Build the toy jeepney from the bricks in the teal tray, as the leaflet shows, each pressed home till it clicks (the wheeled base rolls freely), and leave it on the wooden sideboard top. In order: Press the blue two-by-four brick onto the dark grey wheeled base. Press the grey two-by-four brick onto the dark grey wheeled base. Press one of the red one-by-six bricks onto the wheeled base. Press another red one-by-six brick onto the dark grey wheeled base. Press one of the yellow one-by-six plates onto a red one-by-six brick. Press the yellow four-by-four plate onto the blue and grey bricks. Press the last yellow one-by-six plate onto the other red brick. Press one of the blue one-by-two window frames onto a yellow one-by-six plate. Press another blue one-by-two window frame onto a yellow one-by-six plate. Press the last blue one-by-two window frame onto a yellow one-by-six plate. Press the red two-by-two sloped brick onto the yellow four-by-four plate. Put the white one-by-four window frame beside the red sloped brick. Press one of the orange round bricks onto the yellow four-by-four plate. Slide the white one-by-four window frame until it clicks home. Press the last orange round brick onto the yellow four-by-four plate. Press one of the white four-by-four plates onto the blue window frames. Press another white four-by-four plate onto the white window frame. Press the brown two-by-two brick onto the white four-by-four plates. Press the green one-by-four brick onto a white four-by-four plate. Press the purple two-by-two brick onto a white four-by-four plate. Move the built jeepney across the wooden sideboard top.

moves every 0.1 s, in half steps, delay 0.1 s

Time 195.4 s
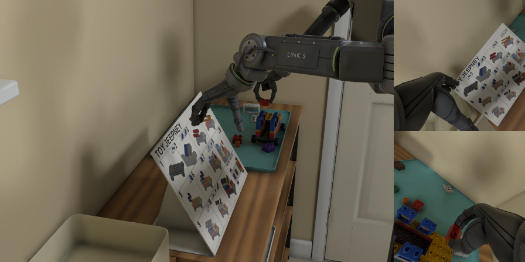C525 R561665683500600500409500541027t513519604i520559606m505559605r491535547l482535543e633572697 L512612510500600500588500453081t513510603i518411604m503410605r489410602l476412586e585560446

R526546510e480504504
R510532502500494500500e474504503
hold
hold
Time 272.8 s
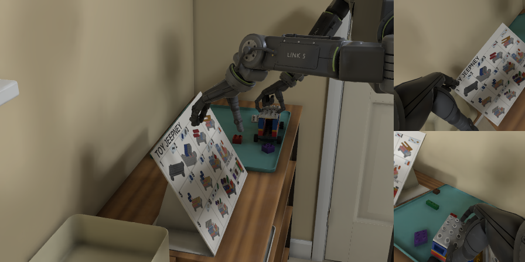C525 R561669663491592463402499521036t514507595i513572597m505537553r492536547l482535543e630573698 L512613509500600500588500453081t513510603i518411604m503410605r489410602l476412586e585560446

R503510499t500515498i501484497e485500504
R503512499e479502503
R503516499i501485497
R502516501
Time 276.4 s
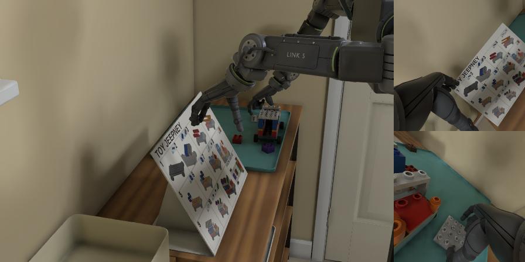C525 R559691710499599488401500513040t513503597i513576598m505537562r492533556l482533550e613582697 L512612510500600500588500453081t513510603i518411604m503410605r489410602l476412586e586560446

hold
R496508500
R493518501
R496524500
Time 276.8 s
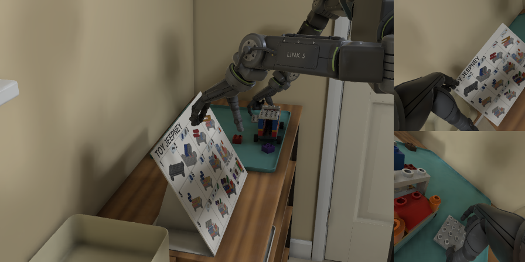C525 R559692710499599488401500513040t513503597i513576598m505537562r492533556l482532550e612583697 L512613510500600500588500453081t513510603i518411604m503410605r489410602l476412586e585560446

R500522500
R501514498
hold
Ri499499500
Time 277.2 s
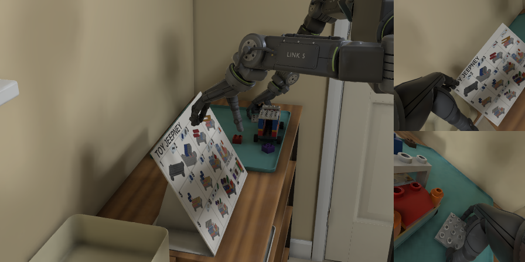C525 R558695710499599488401500513041t513503597i513576598m505537562r492533556l482532550e609586696 L512612510500600500588500453081t513510603i518411604m503410605r489410602l476412586e585560446

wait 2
Rt500506500i501493500r500500499l500500499
Rt500513499i501486499m500500497r500500498l501500498
Rt501518499i502481498r500500497
Rt500515499i501484498l501500498
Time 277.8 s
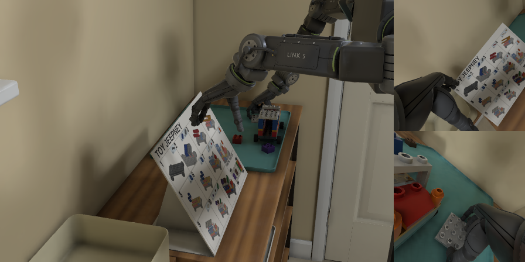C525 R558695710499599488401500513039t513504597i513575598m505537562r492533555l482532549e609586696 L512613510500600500588500453081t513510603i518411604m503410605r489410602l476412586e585560446

Rt500510500i501489500m500500497r500500498l501500498
Rt500505500i501496500r500500498l500500498
Ri500496500
Rt500506500i500495500r500501499l500501499
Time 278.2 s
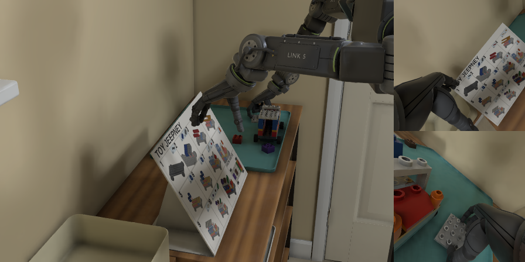C525 R558694710498599488401500513035t513506597i513572598m505537557r492533552l483533547e609586696 L512613509500600500588500453081t513510603i518411604m503410605r489410602l476412586e585560446

Rt500507499i500494499r500501499
hold
Rt500509499i501492499m500500499r500501499l500501499
Rt500511499i501491499
hold
Rt500512499i501489499m500500498r499501498l500500499
Rt500513498i501488498
Rt500511499i501491499l500501498
R502500501t500509499i501492499m500501498r500501498
R502494501t500508500i501493500
R502486501i500494500
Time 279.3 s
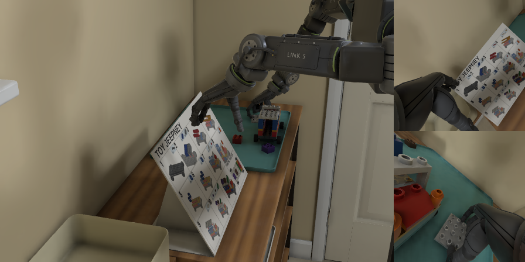C525 R558695710498599488401500513036t513506596i513572596m505537554r491536548l482535543e609586696 L512613509500600500588500453081t513510603i518411604m503410605r489410602l476412586e585560446

R503478499t500507500
R503478497t500505499i500495499
R503486497
hold
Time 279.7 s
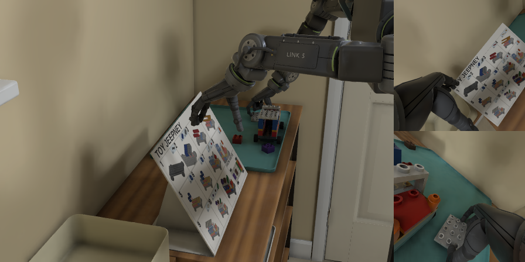C525 R558692710499599488401500513036t513506596i513572597m505538553r491536547l482535543e611583696 L512613510500600500588500453081t513510603i518411604m503410605r489410602l476412586e586560446

Rt500505500
hold
Rm500500501
Rt500508499i501492499r500500501
